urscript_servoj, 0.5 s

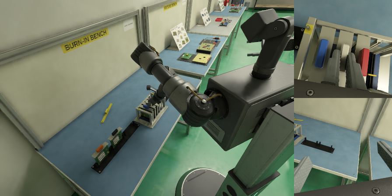R joints -16 65 61 120 -64 28 -125, 424 -456 409, 71 67 -21, 69 -59 42, 110. L joints 109 13 -138 126 -75 -32 58, 513 279 136, 51 35 -78, 57 -82 0, 11. Torso joints 798. Base. Camera -250 579 842, 73 -28 -63, -40 -91 -6
servoj([-0.2729, 1.1390, 1.0625, 2.0932, -1.1085, 0.4943, -2.1745]) # right
rq_move(0) # right
servoj([1.9056, 0.2241, -2.4104, 2.1983, -1.3175, -0.5513, 1.0082]) # left
rq_move(229) # left
set_torso([0.798])
set_base([0.000, 0.000, 0.0000])

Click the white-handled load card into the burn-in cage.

servoj([-0.2730, 1.1392, 1.0662, 2.0932, -1.1105, 0.4961, -2.1728]) # right
servoj([1.9127, 0.2302, -2.4024, 2.2017, -1.3145, -0.5376, 0.9981]) # left
rq_move(255) # left
set_torso([0.797])
set_base([0.000, 0.000, 0.0002])
